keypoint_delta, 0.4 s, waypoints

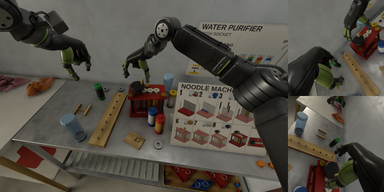R -30 312 438, 0 100 0, -92 0 40, 82, tips 15 -2 124, 24 95 126, 6 95 125, -10 41 66, -22 39 59. L -203 227 347, 1 100 1, -30 1 -95, 26, tips 15 -19 124, 15 -75 126, 6 -44 74, -10 -40 66, -21 -39 60. Base. Head 8 44. Camera 1406, 0 70 72, 100 0 0

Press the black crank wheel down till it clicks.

R505475427503501497495501500t500500500i500501500m500500500r500500499l500500500 L501500500498500495500500504t500500500i500500500m500500500r500500500l500500499 B500500500
